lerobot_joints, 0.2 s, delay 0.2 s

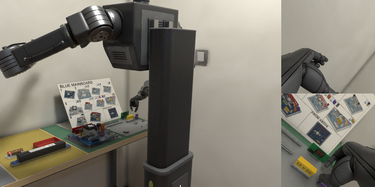R joints 11 60 -46 81 29 -19 43, 468 -417 879, 7 1 -100, 100 -1 7, 8, tips 12 25 105, 13 54 105, 5 37 62, -8 33 55, -18 32 50. L joints 53 45 -63 90 17 28 134, 583 72 1306, -12 -98 17, -96 7 -27, 81, tips 13 10 103, 18 -89 104, 3 -89 105, -11 -90 102, -24 -88 86. Torso joints 923. Base. Camera -622 763 1330, 64 -74 -21, -75 -66 2
{"right_j1.pos": 10.9, "right_j2.pos": 60.3, "right_j3.pos": -45.7, "right_j4.pos": 81.3, "right_j5.pos": 28.6, "right_j6.pos": -19.3, "right_j7.pos": 43.1, "right_grip.pos": 10, "right_thumb_x.pos": 12.4, "right_thumb_y.pos": 24.6, "right_thumb_z.pos": 104.6, "right_index_x.pos": 12.9, "right_index_y.pos": 54.3, "right_index_z.pos": 105.4, "right_middle_x.pos": 4.8, "right_middle_y.pos": 36.5, "right_middle_z.pos": 62.2, "right_ring_x.pos": -7.9, "right_ring_y.pos": 33.3, "right_ring_z.pos": 55.2, "right_little_x.pos": -17.8, "right_little_y.pos": 32.3, "right_little_z.pos": 49.8, "left_j1.pos": 53.4, "left_j2.pos": 45.0, "left_j3.pos": -62.6, "left_j4.pos": 89.6, "left_j5.pos": 17.3, "left_j6.pos": 27.6, "left_j7.pos": 134.1, "left_grip.pos": 100, "left_thumb_x.pos": 12.7, "left_thumb_y.pos": 10.3, "left_thumb_z.pos": 103.3, "left_index_x.pos": 17.8, "left_index_y.pos": -89.0, "left_index_z.pos": 104.3, "left_middle_x.pos": 3.3, "left_middle_y.pos": -89.5, "left_middle_z.pos": 105.3, "left_ring_x.pos": -10.6, "left_ring_y.pos": -90.1, "left_ring_z.pos": 102.1, "left_little_x.pos": -23.6, "left_little_y.pos": -87.9, "left_little_z.pos": 85.7, "t1.pos": 923.5, "forward.pos": 0.0, "left.pos": 0.0, "turn_left.pos": 0.0}

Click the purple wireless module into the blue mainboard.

{"right_j1.pos": 18.0, "right_j2.pos": 60.2, "right_j3.pos": -55.7, "right_j4.pos": 70.5, "right_j5.pos": 39.3, "right_j6.pos": -10.7, "right_j7.pos": 35.3, "right_grip.pos": 10, "right_thumb_x.pos": 12.6, "right_thumb_y.pos": 24.8, "right_thumb_z.pos": 104.7, "right_index_x.pos": 12.8, "right_index_y.pos": 53.5, "right_index_z.pos": 105.3, "right_middle_x.pos": 4.7, "right_middle_y.pos": 36.6, "right_middle_z.pos": 62.4, "right_ring_x.pos": -8.3, "right_ring_y.pos": 33.3, "right_ring_z.pos": 54.7, "right_little_x.pos": -17.5, "right_little_y.pos": 32.3, "right_little_z.pos": 49.1, "left_j1.pos": 53.3, "left_j2.pos": 45.1, "left_j3.pos": -62.6, "left_j4.pos": 89.7, "left_j5.pos": 17.3, "left_j6.pos": 27.7, "left_j7.pos": 134.0, "left_grip.pos": 100, "left_thumb_x.pos": 12.6, "left_thumb_y.pos": 10.3, "left_thumb_z.pos": 103.3, "left_index_x.pos": 17.8, "left_index_y.pos": -89.0, "left_index_z.pos": 104.3, "left_middle_x.pos": 3.3, "left_middle_y.pos": -89.5, "left_middle_z.pos": 105.3, "left_ring_x.pos": -10.6, "left_ring_y.pos": -90.1, "left_ring_z.pos": 102.1, "left_little_x.pos": -23.6, "left_little_y.pos": -87.9, "left_little_z.pos": 85.7, "t1.pos": 923.5, "forward.pos": 0.0, "left.pos": 0.0, "turn_left.pos": 0.0}
